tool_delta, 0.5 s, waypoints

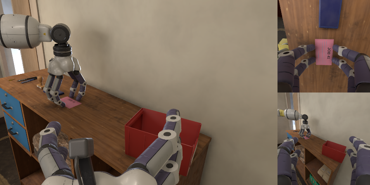R -34 246 333, 0 7 100, 99 -16 1, 202, tips 29 -117 235, 29 116 235, -29 116 235, -29 -116 235. L -353 493 981, 0 100 0, 60 0 80, 68, tips 29 47 231, 29 -47 231, -29 -47 231, -29 47 231. Camera 1472, 2 41 91, 100 -5 0

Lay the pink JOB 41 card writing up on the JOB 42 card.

R499500501i500500500m500500500r500500500 L500500509500500500490t500495490i500505489m500505489r500494489
